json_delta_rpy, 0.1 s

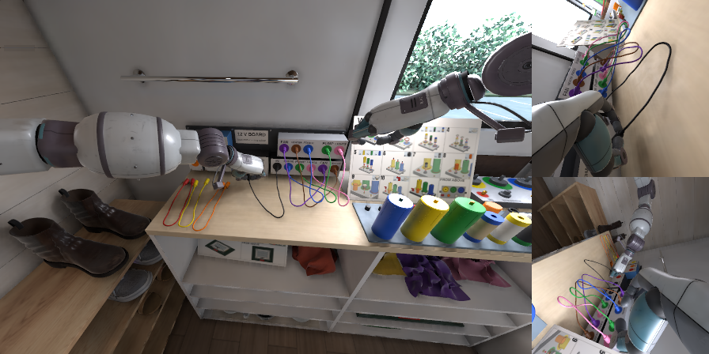R 708 -279 252, 64 -6 -77, 9 100 -1, 14, tips 24 34 133, 26 82 136, 9 54 93. L 840 69 38, 53 16 -83, -28 96 1, 0, tips 23 -44 133, 29 -72 136, 9 -56 78. Base. Head 0 35. Camera 264 0 453, 81 0 -58, 0 -100 0

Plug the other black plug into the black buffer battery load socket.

{"right": {"grip": 0.12}, "left": {"position": {"x": 4.3, "y": -7.0, "z": 2.0}, "rotation": {"roll": -0.3, "pitch": 1.3, "yaw": -3.4}}}
